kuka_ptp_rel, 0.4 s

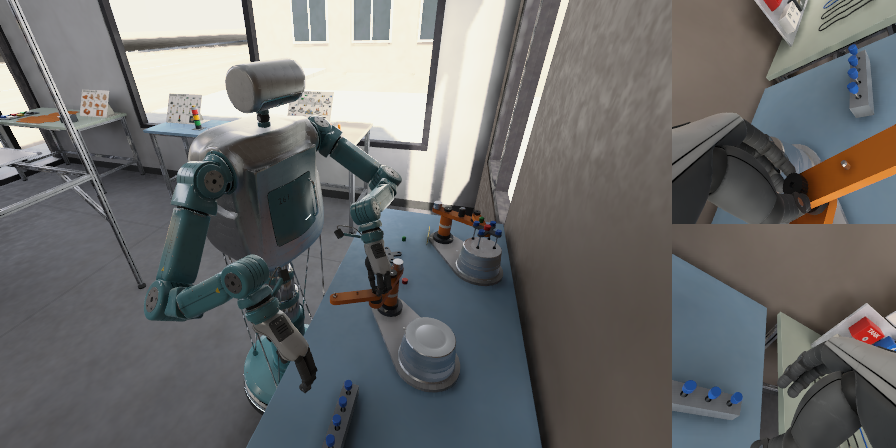R joints 14 41 6 119 32 -92 24, 451 -394 253, 0 0 -100, 98 -20 0, 59, tips 15 10 124, 21 84 125, 4 84 126. L joints 61 16 -77 102 32 -75 49, 451 -40 200, 0 1 -100, -84 54 0, 18, tips 17 -29 124, 20 -66 125, 3 -58 125. Torso joints 399. Base. Camera 761 -677 852, -49 70 -53, 83 56 -3

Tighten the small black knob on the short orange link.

R: PTP_REL {A1 0.16, A2 -0.11, A3 -0.35, A4 -0.06, A5 -0.26, A6 -0.03, A7 0.11}
R: GRIP(59.1)
L: PTP_REL {A1 -4.25, A2 -13.41, A3 2.21, A4 -7.94, A5 -15.95, A6 -27.59, A7 33.51}
L: GRIP(29.0)
L: SET_thumb({thumb_x -1.6, thumb_y 6.5, thumb_z 0.1})
L: SET_index({index_x 0.8, index_y -4.5, index_z -0.2})
L: SET_middle({middle_x 0.2, middle_y -12.1, middle_z 0.3})
SET_torso({t1 0.8})
